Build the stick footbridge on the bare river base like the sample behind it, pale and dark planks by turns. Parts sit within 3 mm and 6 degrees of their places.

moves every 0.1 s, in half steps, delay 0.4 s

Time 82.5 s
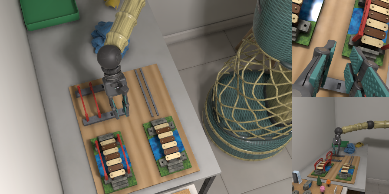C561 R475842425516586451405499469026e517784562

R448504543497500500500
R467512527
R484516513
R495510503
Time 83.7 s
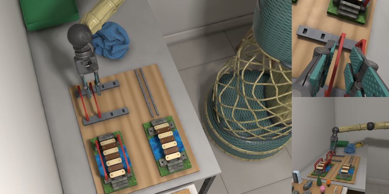C561 R449844447517584448405500469026e516789569

R501518498
R501508498
hold
hold
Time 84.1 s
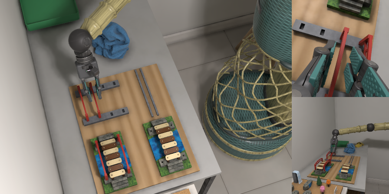C561 R449852446517584449405500469026e517793568

R500498500501500498474
hold
hold
R500500500
hold
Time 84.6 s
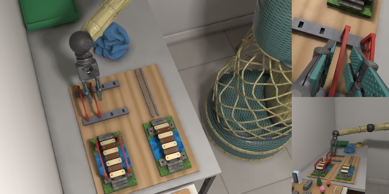C561 R450854446517584448405500469026e517794568

hold
R500480500
R504458498
R522442490
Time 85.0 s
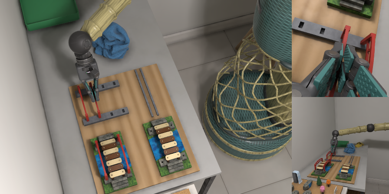C561 R450853446517584449405501469005e517794567

R544440479
R564454468
R582470459500500500500
R590484456
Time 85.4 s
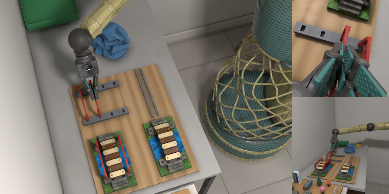C561 R450847446517584449405500469005e516792568

R591486454
R591488454
R591488454
R588488454e500476487
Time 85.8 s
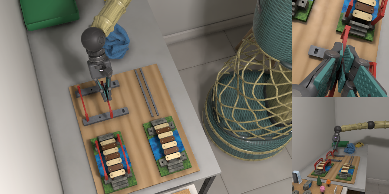C561 R463839439516584449405500469005e516786571

R588488454
R590488456
R591490454
R591488454499500502500
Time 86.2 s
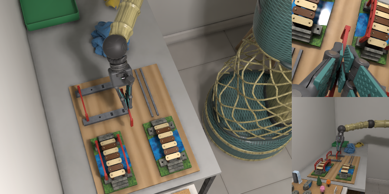C561 R483836429516584449405500469005e516782571

R588490454
R587494456
R586502457
R576518462
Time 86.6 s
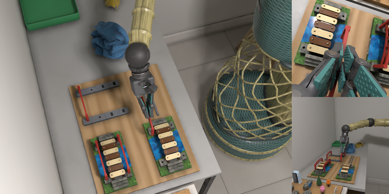C561 R503834419516584449405500469005e516776566

R565534466
R545546478
R526550488
R511542496
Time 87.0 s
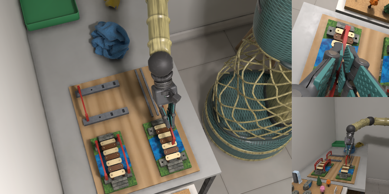C561 R524833408516584449405499469005e518772558

R504530498
R501514498
hold
hold
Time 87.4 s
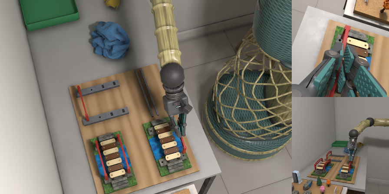C561 R533843404516584448405499469005e519775552

hold
R499500502498498499500
R499500502500498497500
R499502502
R500502500
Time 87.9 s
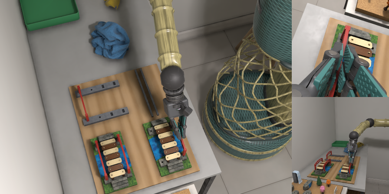C561 R533846404516584448405499469005e519777551

R500506500
R500508500
R500512500
R500512500
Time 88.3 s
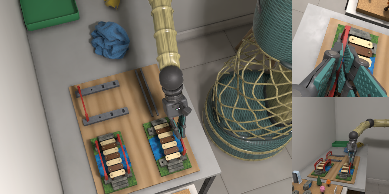C561 R533846404517584448405500468005e519778552

R500508500
hold
hold
R500500500500500500510
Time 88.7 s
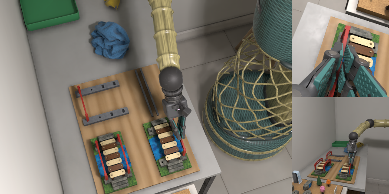C561 R533848404517584448405500468005e519779552

hold
hold
hold
hold
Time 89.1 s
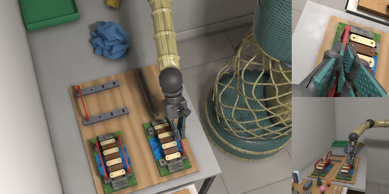C561 R533849404517584448405500468005e519780551

hold
R501480498
R500460500
R490442505
R474438512500500500510
R444454523
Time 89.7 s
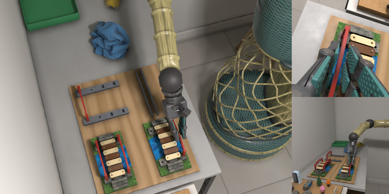C561 R532849404517584448405500468016e519780551

R416478534
R402494538
R402502538
R404506539
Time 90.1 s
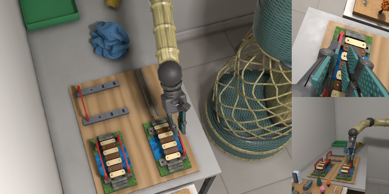C561 R530838405517584448405500468016e518774554

R404506539
R402504538
R405504538
R405504538
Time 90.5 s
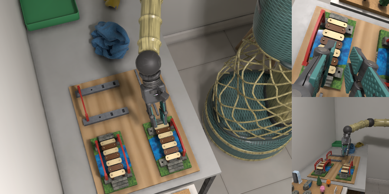C561 R510836413518584448405501468026e517777561

R402504538
R402506538
R404506539
R404504539499502502500
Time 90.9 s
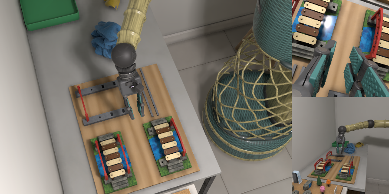C561 R489837422518584448405501468026e516782565

R404504536
R407506536
R412508533
R426512529
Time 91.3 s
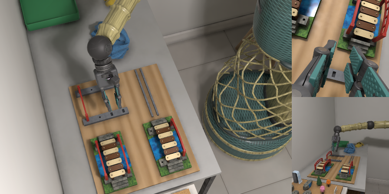C561 R467838430518584448405501468026e516785564

R441514523
R461516515
R481518504
R496512499
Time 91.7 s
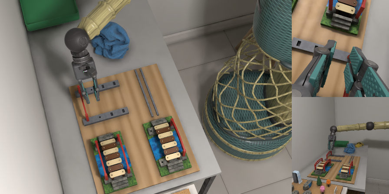C561 R447839439518583448405501469026e518788557

hold
hold
hold
R500516500
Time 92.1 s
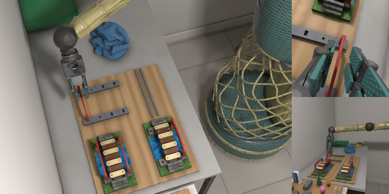C561 R438843442518583448405501469026e520790550

R500530500
R500538500
R500536500
R501528498
